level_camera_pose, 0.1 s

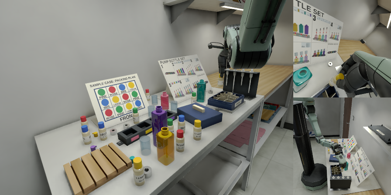R 442 209 941, 0 100 1, 34 -1 94, 7, tips 19 37 148, 21 74 150, 8 53 77, -13 50 68. Base. Camera 378, -2 33 94, 100 7 0
R611552485500600501534499594007t500500500i500500500m500500500r500500500 B500500500

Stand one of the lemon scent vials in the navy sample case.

R614551480500600500534500594000t501513496i502487496m500500499r500502499
